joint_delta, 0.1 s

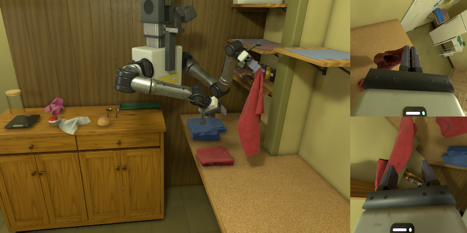R joints 103 51 -112 102 117 -31 -76, 583 -175 402, 34 67 -66, -83 -12 -55, 57. L joints 66 -10 -20 91 -2 -96 42, 668 26 614, 88 -11 -47, 9 -92 38, 2. Torso joints 642. Base. Camera 1181 -1232 891, -59 71 -39, 76 65 2

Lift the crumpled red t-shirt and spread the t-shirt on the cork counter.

R469477568441601451476497 L501500501500501500499499
